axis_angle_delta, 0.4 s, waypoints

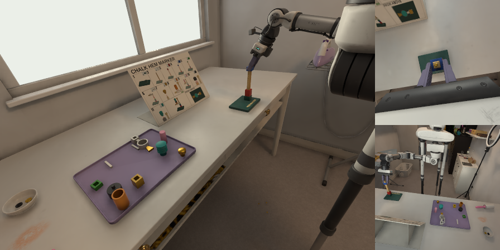R 535 -503 194, 42 -9 -90, -20 -98 0, 26. Base. Camera 368 419 436, 46 -72 -52, -87 -47 -11

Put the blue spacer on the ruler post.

position: 0.0 0.1 -6.8; rotation: -0.77 -0.36 0.53 0.1; gripper: 2.1
base: 0.0 0.0 0.0
